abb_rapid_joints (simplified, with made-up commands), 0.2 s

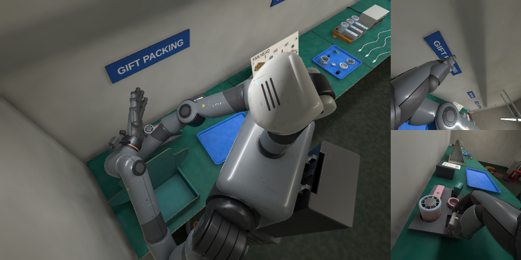R joints 66 -5 -106 36 80 -96 -156, 539 -72 836, 29 -29 -91, -70 -71 1, 32, tips 16 22 123, 26 71 125, 6 71 124, -13 40 60. L joints 9 25 -15 137 90 -53 71, 408 -45 1291, -46 -86 23, -84 50 19, 28, tips 58 -103 74, 33 -143 96, 6 -153 101, -22 -144 97. Torso joints 790. Base. Camera 121 270 1838, 21 -45 -87, -89 -45 2
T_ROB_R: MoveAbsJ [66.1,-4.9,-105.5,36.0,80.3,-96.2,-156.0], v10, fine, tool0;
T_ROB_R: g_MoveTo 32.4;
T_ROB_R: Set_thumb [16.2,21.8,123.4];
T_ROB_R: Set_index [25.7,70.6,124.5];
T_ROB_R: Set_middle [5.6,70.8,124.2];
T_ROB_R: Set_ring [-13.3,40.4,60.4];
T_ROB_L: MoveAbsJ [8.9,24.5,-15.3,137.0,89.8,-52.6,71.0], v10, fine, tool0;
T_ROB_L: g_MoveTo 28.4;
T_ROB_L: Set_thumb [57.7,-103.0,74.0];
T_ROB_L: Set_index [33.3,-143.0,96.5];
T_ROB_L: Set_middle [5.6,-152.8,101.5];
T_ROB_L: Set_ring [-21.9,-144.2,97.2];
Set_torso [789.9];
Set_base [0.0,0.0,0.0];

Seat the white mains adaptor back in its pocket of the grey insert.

T_ROB_R: MoveAbsJ [66.2,-3.6,-104.3,38.2,79.3,-96.6,-155.6], v50, fine, tool0;
T_ROB_R: g_MoveTo 17.6;
T_ROB_R: Set_thumb [19.2,45.8,117.4];
T_ROB_R: Set_index [24.7,58.0,121.4];
T_ROB_R: Set_middle [5.6,59.1,120.3];
T_ROB_R: Set_ring [-13.2,41.4,57.8];
T_ROB_L: MoveAbsJ [9.0,24.5,-15.3,137.0,89.8,-52.5,71.1], v10, fine, tool0;
T_ROB_L: Set_index [33.5,-143.2,96.3];
T_ROB_L: Set_middle [5.6,-152.4,101.9];
T_ROB_L: Set_ring [-21.8,-144.2,97.2];
